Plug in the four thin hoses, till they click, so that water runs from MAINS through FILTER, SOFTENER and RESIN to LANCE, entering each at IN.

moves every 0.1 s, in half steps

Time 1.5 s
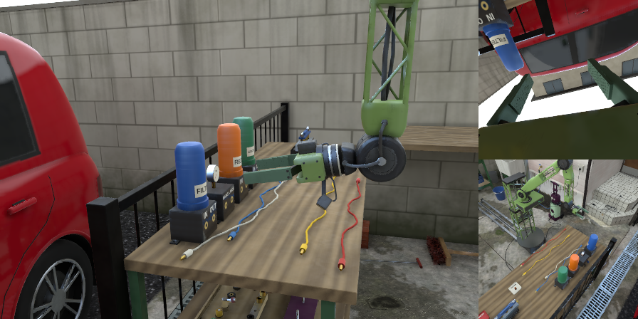C514 R507558453405517525474498403104e582433437

hold
B497500494
B491500480
B482500461
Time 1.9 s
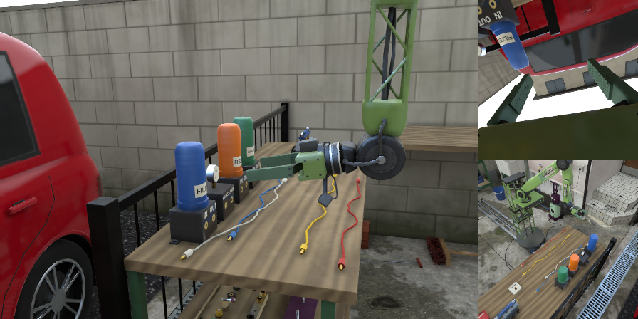C514 R510558460406517529470498405104e584433440

B476500447
B473499442
B475497447
B481497458
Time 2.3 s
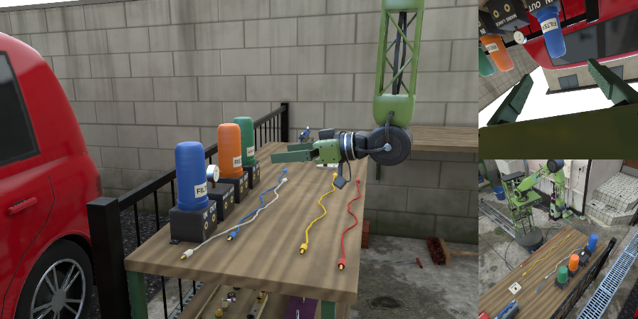C514 R527558493412517544455498411104e597433460

B490498476
hold
hold
hold
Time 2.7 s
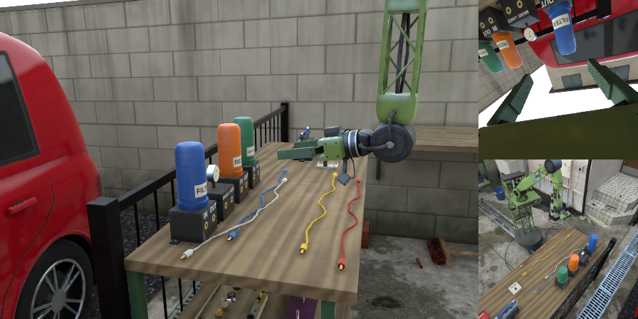C514 R530558498413517546453498412104e600433466

hold
hold
hold
R506510516497506497460
R512522532492514492460
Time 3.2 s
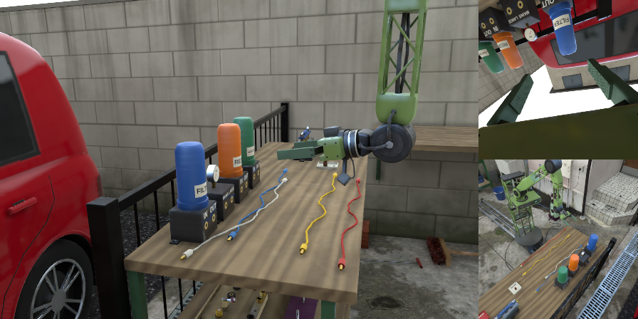C514 R530558498413517546453498412104e600433466

R516532541488520491460
R521536545484522490500
R528542549483526487500
R532542550481530487466
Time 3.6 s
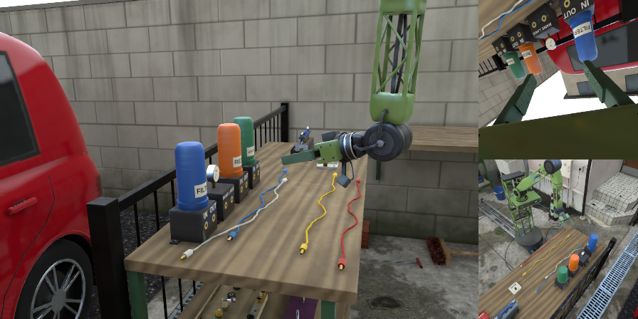C514 R534566507422528556440493420088e600433468

R535544547478530488500
R536546543476530488500
R539544539476530489500
R538542529475530491500
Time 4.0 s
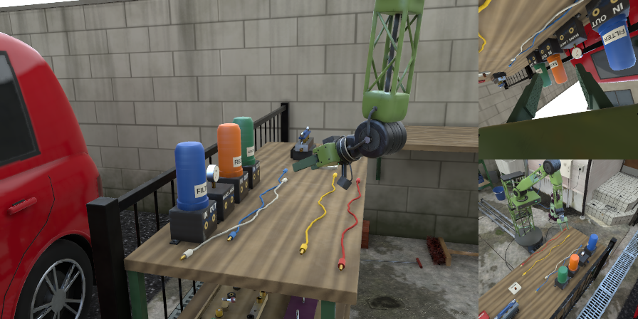C514 R543576518441546566421487440060e601433471

R537542524475530491500
R536542520473530493500
R536540514472528495500
R535538509474528495500
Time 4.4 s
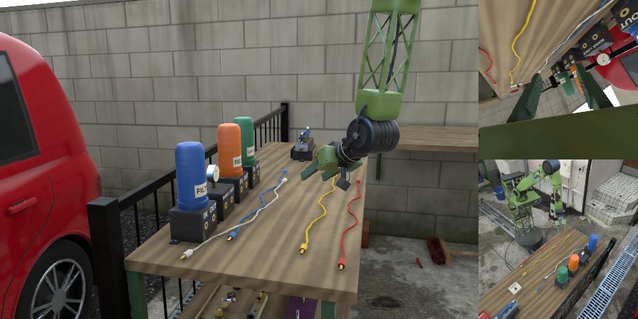C514 R551585522458562567410481461060e602433474

R532536502474528497500
R530536497471528499500
R526534495471528499500
R521532491471528501500
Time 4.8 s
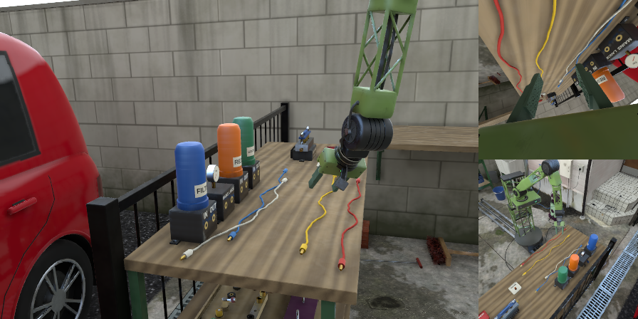C514 R557593522473575560404477486060e602433476

R516530486472528503500
R515526483472526503500
R509526480472526503500
R506522479472526505500
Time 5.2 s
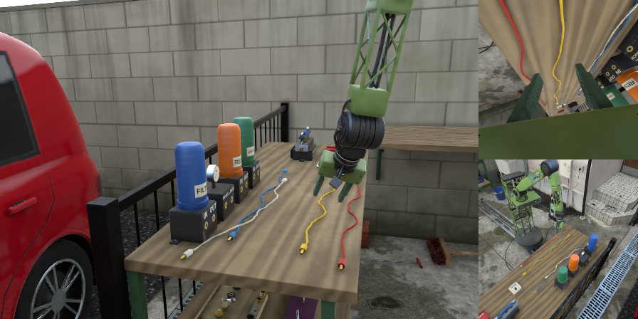C514 R560599519482586548404474511060e603434479

R500520475471526507500
R497516472471526509500
R491514473471526509500
R486512474470524511500
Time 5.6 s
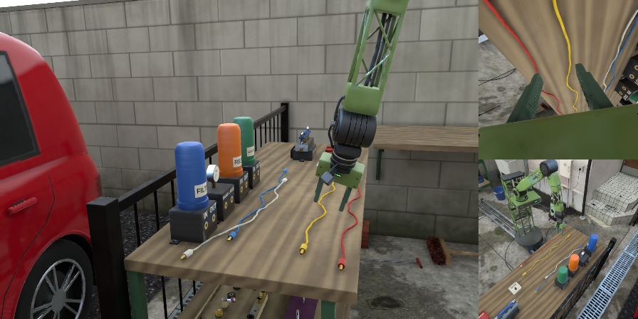C514 R560603513484593532410473535060e604434481

R482508473472524511500
R479504472472524511500
R472500472472524513500
R467498475471524515500
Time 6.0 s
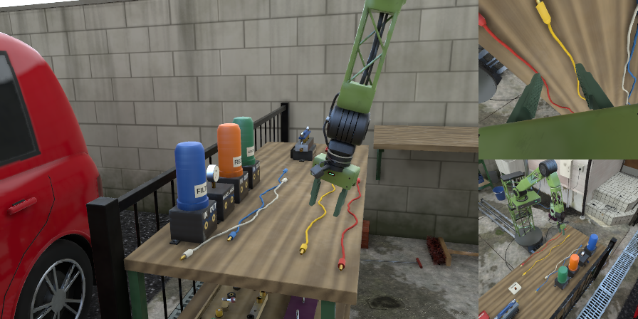C514 R555604507480597515421475556060e604434484

R464494478473524516500
R462490480473524516500
R457486482475524518500
R453482483475522518500
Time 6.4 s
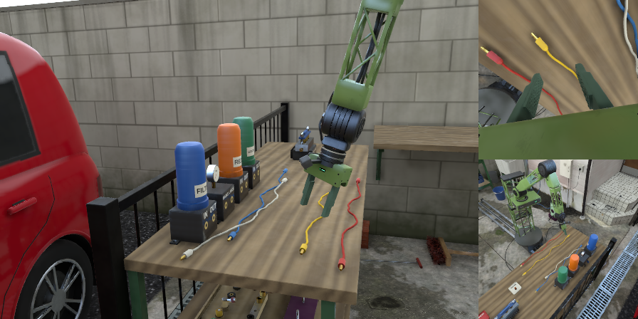C514 R547602502470595501436479574060e605434487

R450478487474522520500
R449474491474522520500
R448470494475522522500
R447468498475522522500
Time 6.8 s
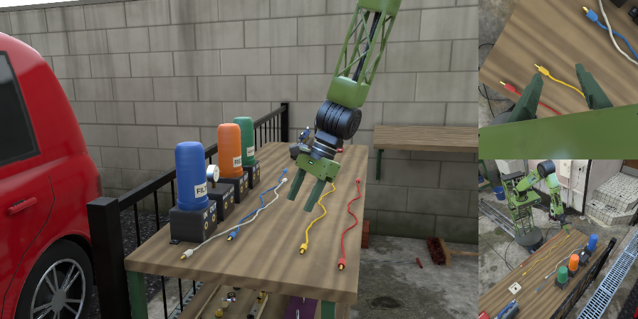C514 R537598500457590491450485585060e606434489

R446464502477522523500
R447464505480520522500
R453464506482518520500
R458466512483516518500
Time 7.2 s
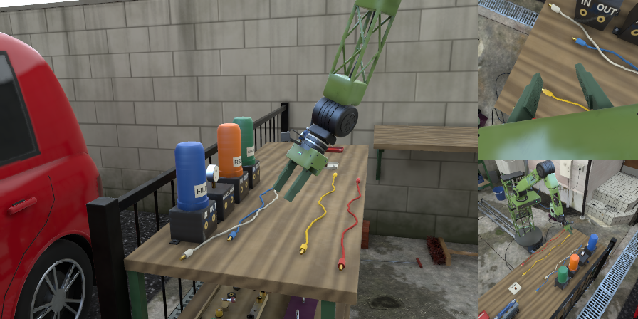C514 R524589501440579485468494595060e607434492

R466470512485514517500
R473476509490510514500
R481482508493508511500
R486486507494506507500
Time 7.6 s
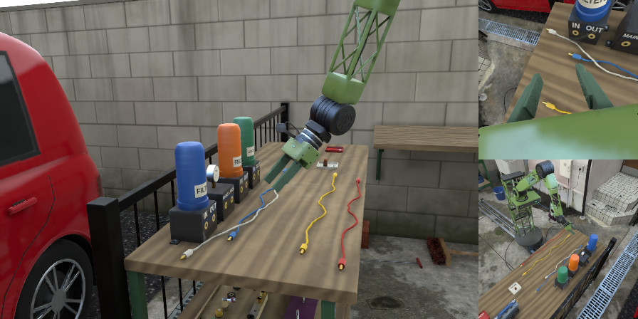C514 R518584503431571484476499597060e607434493

hold
R498498499499500502500
hold
R500500500
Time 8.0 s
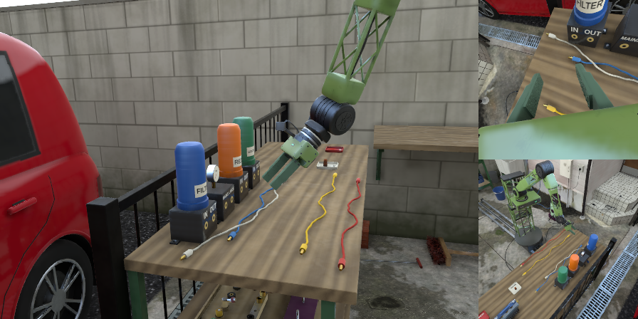C514 R517583503430570484477500597060e607434494

hold
hold
R476510489501498498475
R449520480503494495500
R431530473507488489500
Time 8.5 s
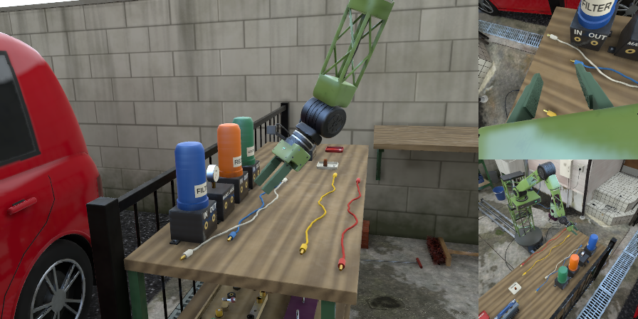C514 R512585501432571483475500597060e604437492

R427530470510486486500
R429528471510486486500
R438528475510486486500
R445526481509486488500
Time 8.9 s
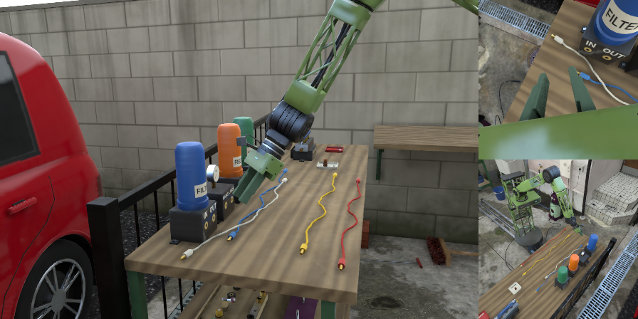C514 R496592495443580481464496593035e596446486

R447524480509488490500
R445526479509488490500
R447528482511488490500
R447530482511486490500
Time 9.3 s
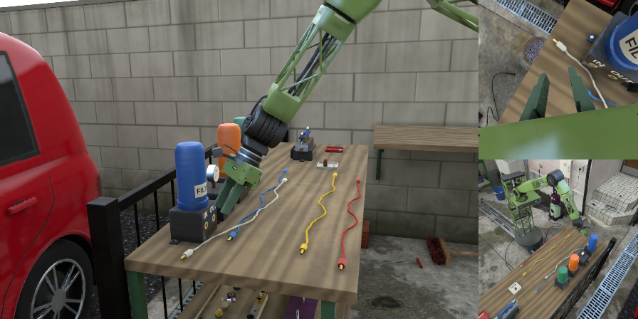C514 R484598491451585482454492589035e588454482

R445530481511486490500
R444534485511486489500
R444538485511486489500
R441546487511486490500
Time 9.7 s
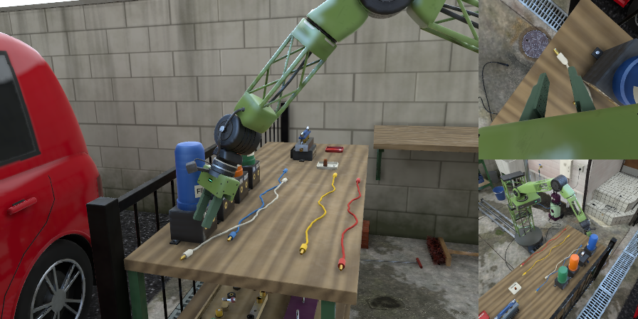C514 R472605487460590484444490582035e580467478

R444550491510486492500
R457546497507492496500
R473534499
R487516501
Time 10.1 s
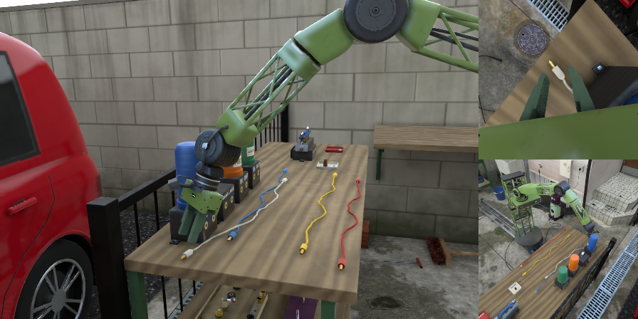C514 R464614486464592486440488579035e573480476

hold
hold
hold
hold
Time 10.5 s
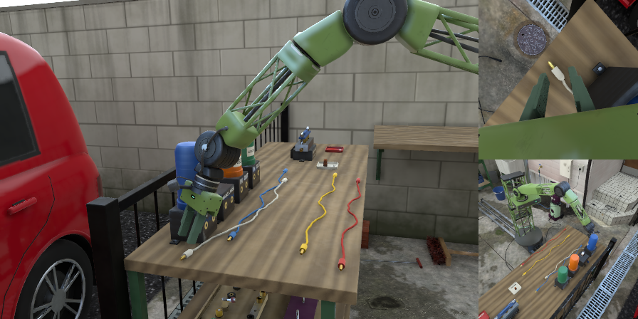C514 R464614486463592486440488579035e573481476

R498520501
R496540501500502500500
R496550499500504500500
R501540498500502500497
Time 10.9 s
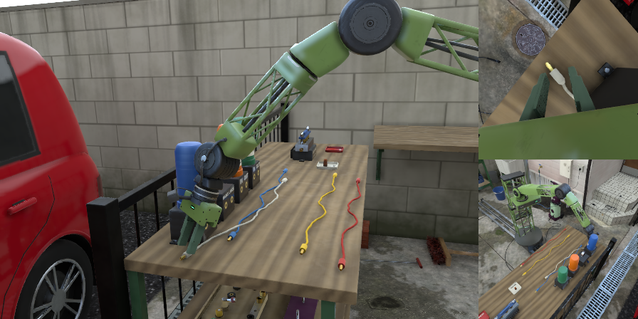C514 R463621486463592487441488580035e571486476

R500528500
R499520502500500500465
R500512500
hold
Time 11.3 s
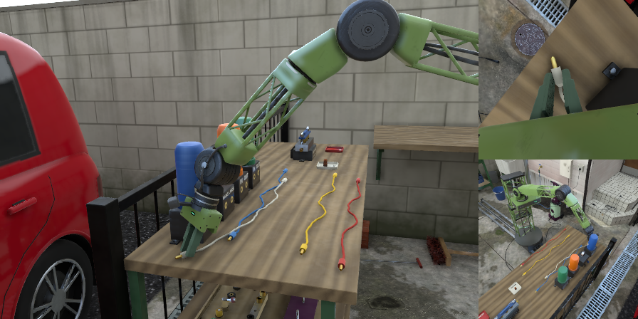C514 R463625486463592487441488580015e570489476

R500504500
hold
hold
R511476499500502500500
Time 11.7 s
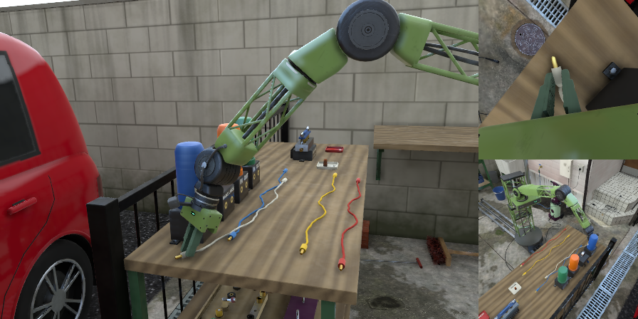C514 R463625486463592487441488580014e570489476

R521448499498504501500
R541424511493512502500
R559424526489522501500
R575434538487528501500
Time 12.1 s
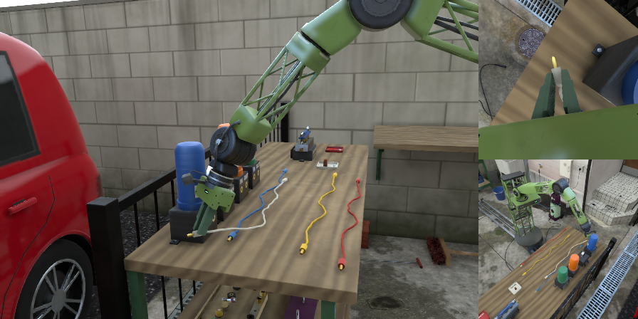C514 R473610490460590487452491587013e577474478

R582450549487532501500
R583464563487534501500
R578472574490532499500
R568480586490532497500
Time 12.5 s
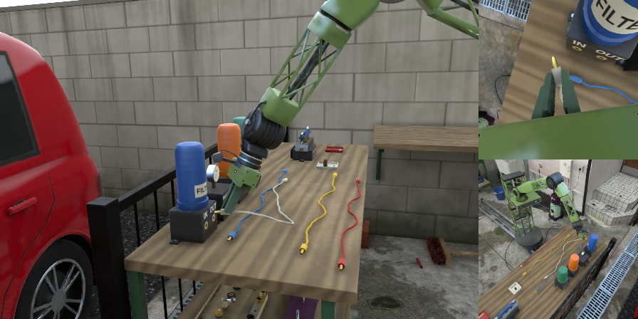C514 R490602504456589489474499597013e587458486

R558488594488532497500
R546496601488532497500
R538502607490532497500
R536514607490532497500
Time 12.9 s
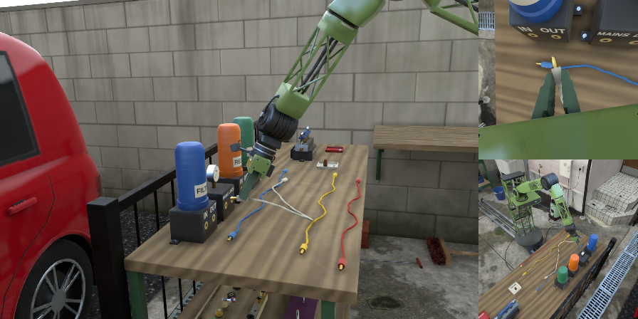C514 R500602526456589493499508600013e594455499

R536520607491534496500
R534530604491534496500
R530538599489532495500
R511546590489526493500
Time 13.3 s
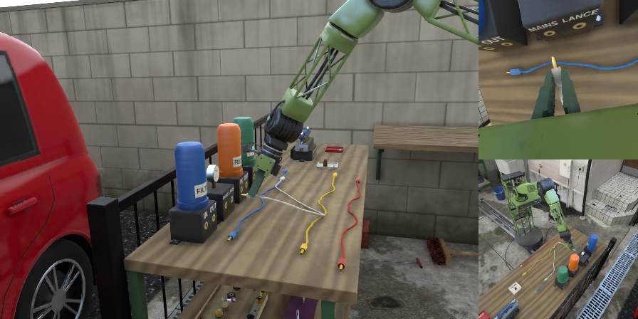C514 R507609548458590496523515596013e597461513

R490546578493520494500
R472538552497512497500
R467524531
R478510513500502500500
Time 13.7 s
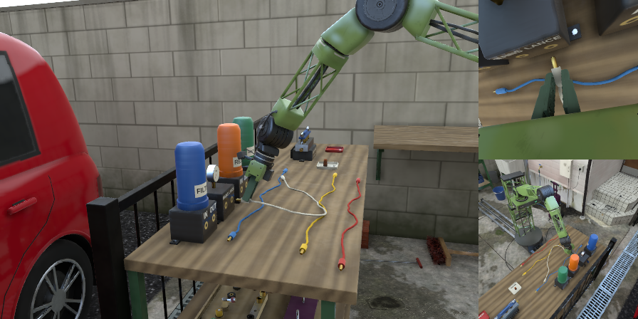C514 R501616558459591496530517594013e595473521

hold
hold
hold
hold
hold
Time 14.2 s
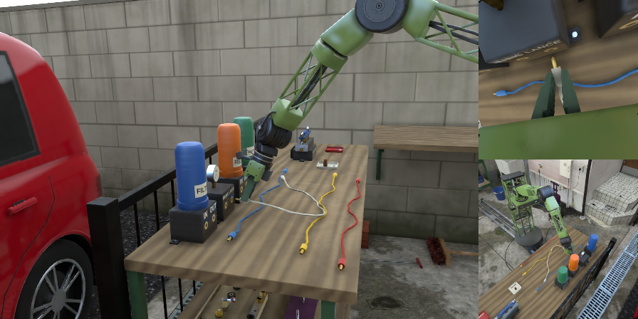C514 R501616559459591497531517594013e594473521

R491502502
R482502504
R480502505
R484500506
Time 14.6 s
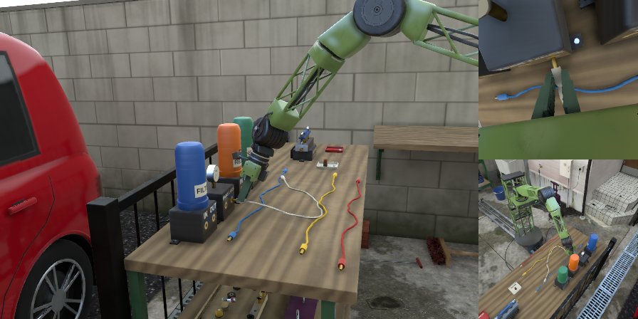C514 R498616559460591497531517594013e593475521

R484500506
R478500506
R478500506501500502500
R475500508
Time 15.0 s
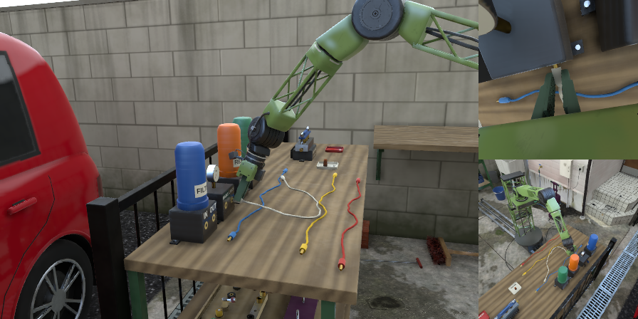C514 R495616560460592496531517594013e592478521

R470500511501500504500
R466502512502502507500
hold
R475502510
hold
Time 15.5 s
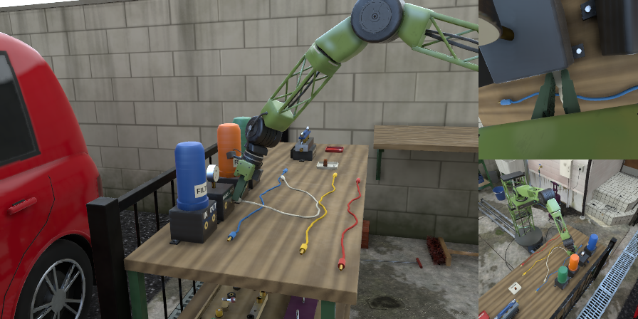C514 R494616561460592496531518594013e592480521

hold
R486502507
R495502503503500505500
R502502499501500502500
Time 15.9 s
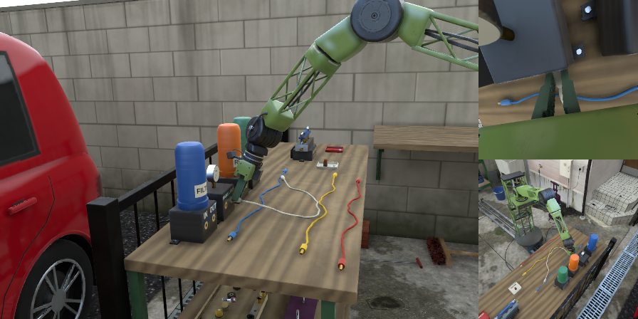C514 R494616561459591496530517594013e592479521

R509502496
hold
hold
hold
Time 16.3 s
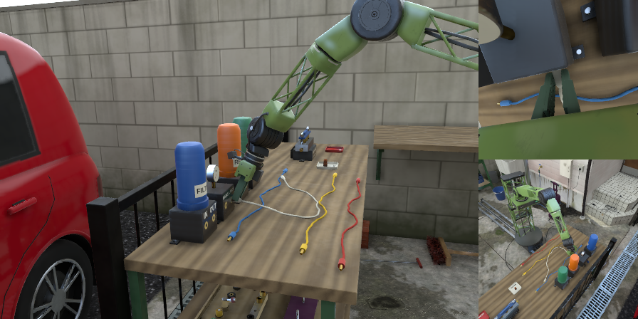C514 R494616561458591497531517594013e592478521

R509500496499500498519
hold
hold
hold
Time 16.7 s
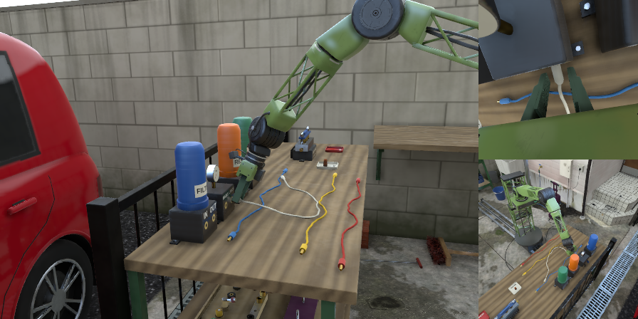C514 R495616560459591497531517594033e592477521

R500502500
hold
R502496501503500503500
R508488500508500510500
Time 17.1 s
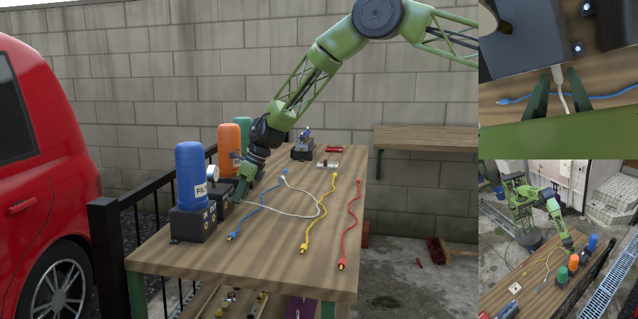C514 R495616560457590498530516594032e592477521

R513480499510500515500
R513478499512502516500
R511484499511502513500
R510486501510500511500
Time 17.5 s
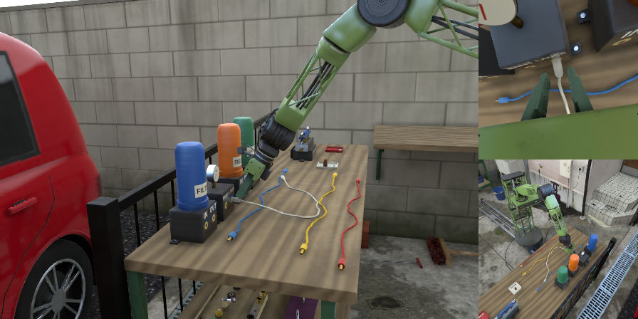C514 R497612560449586505530512595032e595470519

R510488503508500508500
R508490500506502508500
R506490500506502508500
R506490500506500508500
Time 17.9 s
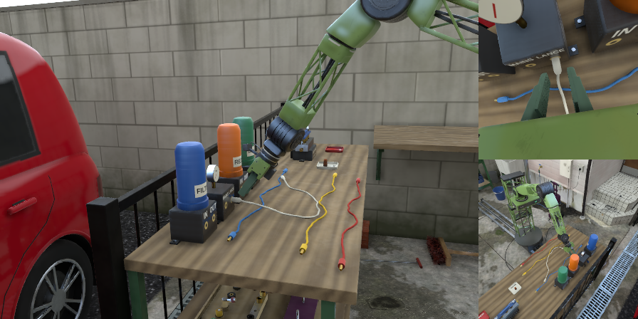C514 R500609560443581510530509595032e597467518

R507490498504500507500
R506488500506500508500
R508488500508500508500
R510488501508502510500
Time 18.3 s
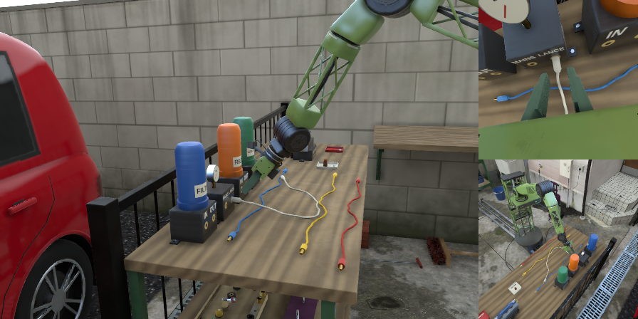C514 R501607560438577514530506595032e598464518

R510484501509502513500
R514478502513502514500
R516476500514502516500
R527474522512506516500
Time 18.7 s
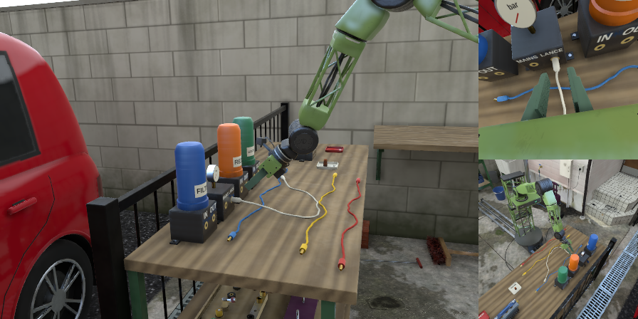C514 R504603560431570521530502595032e600460517

R541476556508514510500
R547482581504522507500
R543492588503530505500
R536498592503536505500
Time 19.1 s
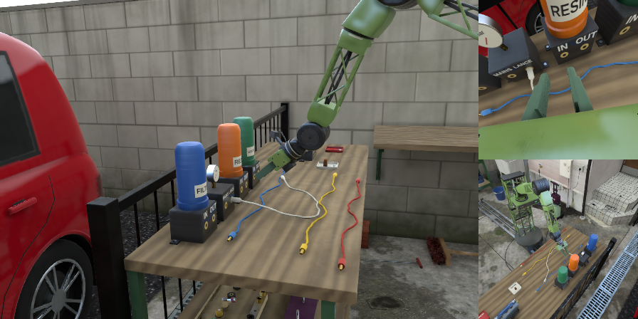C514 R514599578432564537548500588032e604458522

R533500594503538505500
R535502594503538505500
R538502593503538503500
R536502592503538503500
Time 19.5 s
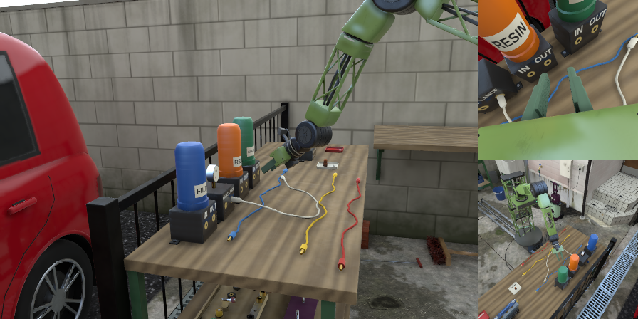C514 R522599598443561556570500571032e606461528

R534500592503538503500
R535502594502540501500
R538502593502540501500
R536506590500538500500
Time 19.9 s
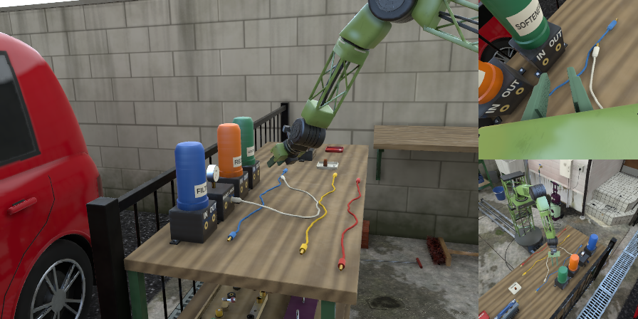C514 R530600618461560570587500549032e607466533

R536510592500538500500
R536516592500538500500
R537522588498538499500
R534528583496534499500
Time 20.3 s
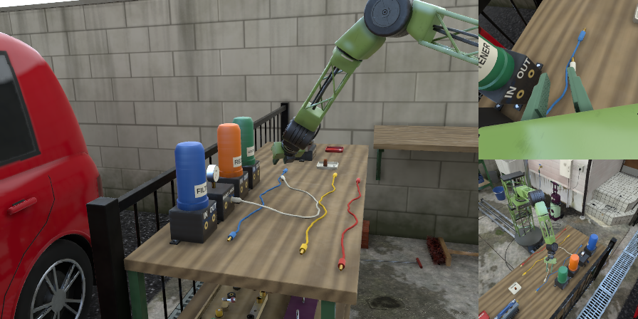C514 R538603637482561577597500523032e607475540

R531538577496530499500
R524544558498520499500
R514542535500510500500
R505528514
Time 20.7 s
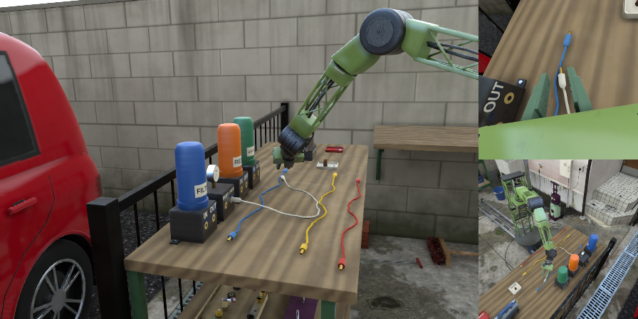C514 R542612648492562578599500510032e607487547

R501512504500500500500
hold
hold
hold
hold
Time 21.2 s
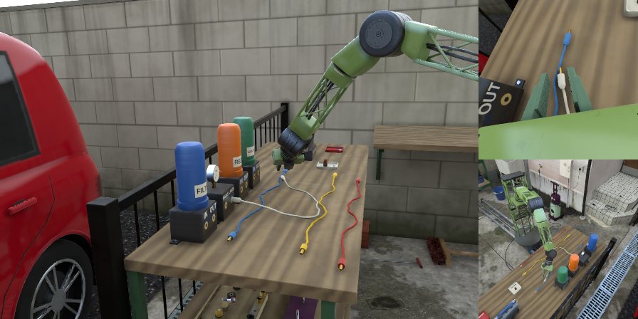C514 R542613648491562578599500511032e607488548

R499502502500500500492
R498514506500506500500
R500526508500510500500
R498532508500510500500
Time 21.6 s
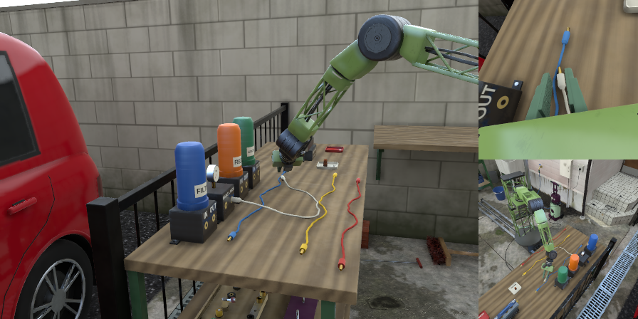C514 R542616649494563578600500507024e605492548

R500526506500508500500
R499522504
R499518502
R504512499
